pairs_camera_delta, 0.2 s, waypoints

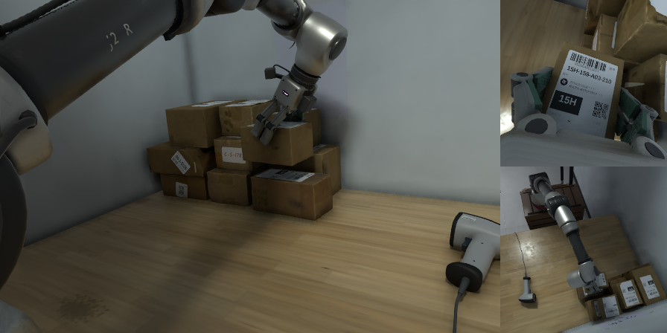R 57 -81 955, -38 74 56, 62 -24 75, 99. Camera 1115, -8 -96 -25

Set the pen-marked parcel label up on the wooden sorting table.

position x=+7 y=+7 z=-47 rotation rx=+0.3 ry=+4.3 rz=+1.2 grip=-10
